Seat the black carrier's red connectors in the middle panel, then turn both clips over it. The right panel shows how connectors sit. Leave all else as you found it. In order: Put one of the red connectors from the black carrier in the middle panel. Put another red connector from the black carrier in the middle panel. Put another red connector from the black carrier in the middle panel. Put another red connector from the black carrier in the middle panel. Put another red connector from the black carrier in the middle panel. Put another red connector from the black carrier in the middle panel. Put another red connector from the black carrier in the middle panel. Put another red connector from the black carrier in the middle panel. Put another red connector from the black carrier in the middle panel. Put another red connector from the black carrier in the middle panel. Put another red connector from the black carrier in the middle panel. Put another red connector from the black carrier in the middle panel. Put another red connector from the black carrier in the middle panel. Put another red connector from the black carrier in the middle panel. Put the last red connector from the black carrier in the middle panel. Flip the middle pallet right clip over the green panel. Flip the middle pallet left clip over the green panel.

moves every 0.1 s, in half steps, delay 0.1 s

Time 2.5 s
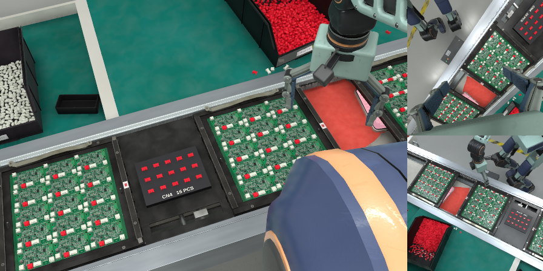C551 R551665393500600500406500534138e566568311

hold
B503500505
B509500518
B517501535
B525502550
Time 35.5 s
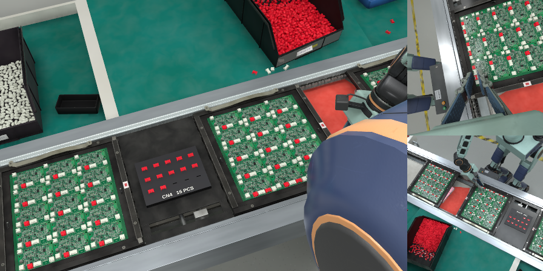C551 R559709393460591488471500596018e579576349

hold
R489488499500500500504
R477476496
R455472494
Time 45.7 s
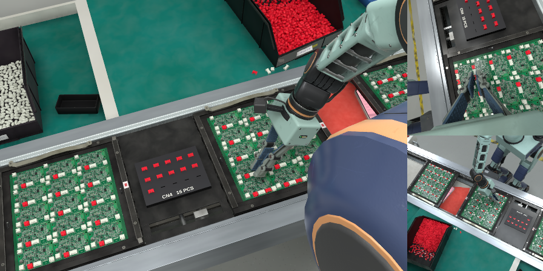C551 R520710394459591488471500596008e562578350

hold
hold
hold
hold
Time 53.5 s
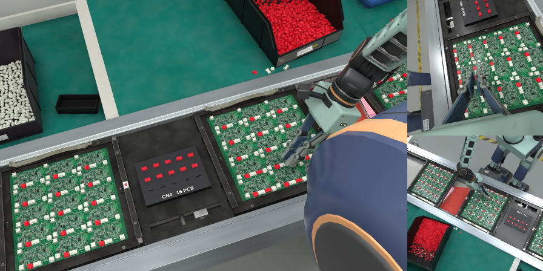C551 R538709400452587485470500595008e573580354

R500506500
R499504502
R498502504
R497502505
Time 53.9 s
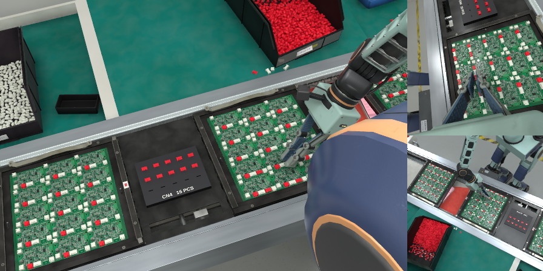C551 R538710400452587485470500595008e574581355

R497502505
R499502502
R501502498
R502502496
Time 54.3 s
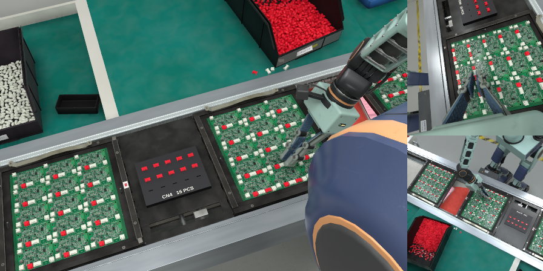C551 R538710400452587485470500595008e573581355

R503502495
R504502497
R505502503
R504504502
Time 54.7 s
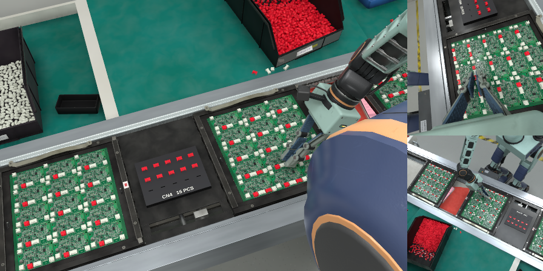C551 R538710400452587485470500595008e574581355

hold
R499500502501500498500
hold
R500500500
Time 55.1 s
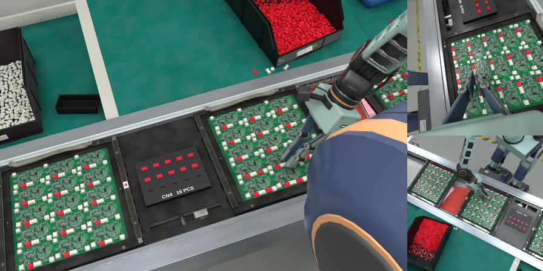C551 R538710400453587485470500595008e574581355

hold
hold
R498502499501500494500
R496502498503500490500
R495502497503500490500
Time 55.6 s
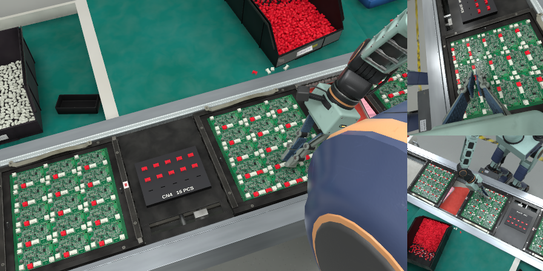C551 R538710400455588486470500595008e572580354

R496502498502500492500
hold
R498502499501500498500
hold
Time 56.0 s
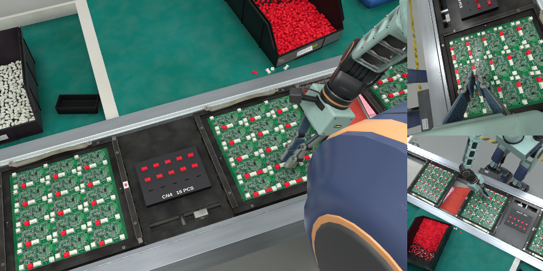C551 R538710400459590487470500596008e570579353

hold
R500500500
R500498500500500500510
hold
hold
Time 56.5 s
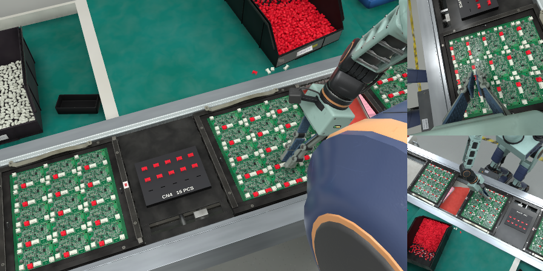C551 R538710400460591488470500596013e569579353

hold
hold
R500498500
R500496500
hold
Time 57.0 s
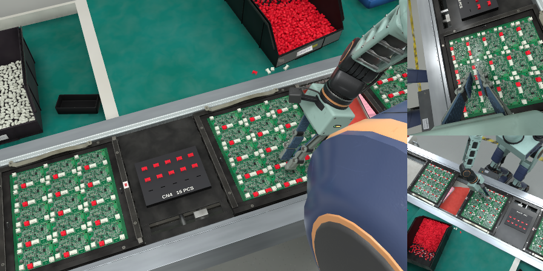C551 R538710400460591488470500596018e570579352

hold
hold
R489486499500500500504
R475474500
R453472499
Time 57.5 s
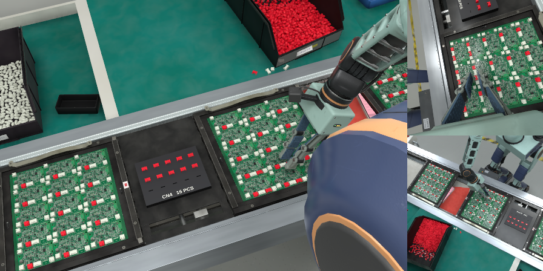C551 R536708400460591488470500596021e568577351

R433478498
R415488497
R406496497
R402500496
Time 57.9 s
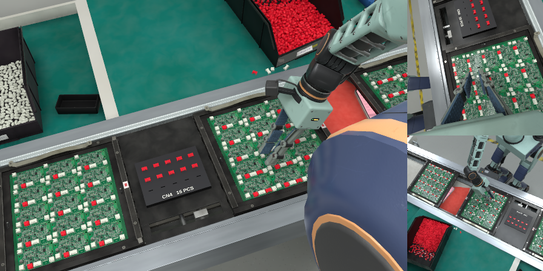C551 R521704400460591488470500596022e561577349

R399500497500500500500
R402500496
R402500496
R413502496
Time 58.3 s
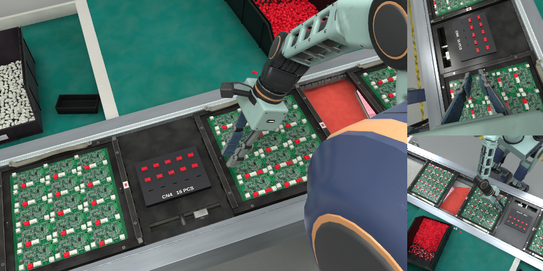C551 R499704399460591487470500595022e551580350

R428502497
R446504498
R463506500502500501500
R479508500
